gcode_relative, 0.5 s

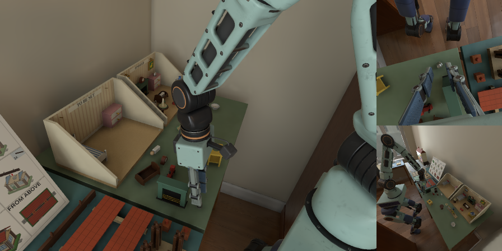R 317 78 57, -16 -6 -99, -36 93 0, 32. Base. Camera 103 436 557, 50 -65 -58, -74 -66 10

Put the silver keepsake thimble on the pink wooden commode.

G91 G1 X-2.3 Y-0.6 Z-29.0 A0.0 B0.0 C-0.5 S32.1
